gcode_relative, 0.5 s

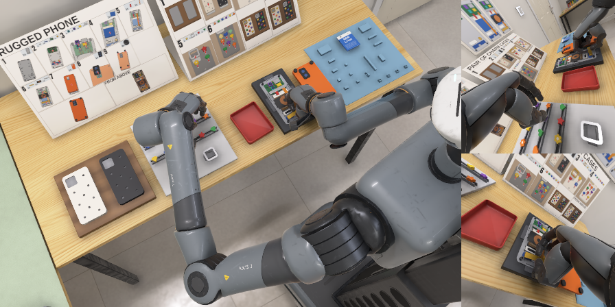R 426 -45 32, 0 1 -100, 95 -31 0, 0, tips 17 36 107, 25 56 108, 6 44 67, -13 41 60. L 560 211 104, 4 -18 -98, -49 86 -17, 21, tips 17 -28 123, 25 -66 125, 6 -65 125, -14 -66 121. Base. Camera 62 438 1147, 32 -21 -93, -61 -79 -3

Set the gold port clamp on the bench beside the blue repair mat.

T1 G91 G1 X37.5 Y-12.7 Z19.0 A-0.6 B-2.3 C1.5 S0.0
T1 M100 (thumb) 0.2 1.2 -0.4
T1 M100 (index) 0.0 -1.0 -0.4
T2 G91 G1 X0.0 Y0.0 Z0.0 A0.0 B0.0 C0.0 S20.8
